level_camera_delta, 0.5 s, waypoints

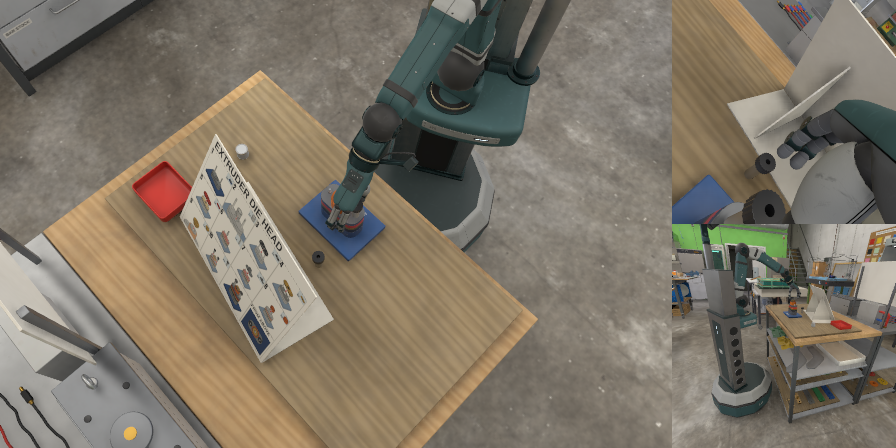R 47 1163 525, 0 100 0, -60 0 -80, 72, tips 16 2 124, 22 89 126, 4 89 125. Base. Camera 2137, 1 92 39, 100 -1 0

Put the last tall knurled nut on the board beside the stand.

R511498514500500500485t499510500i500493500m500492500 B500500500
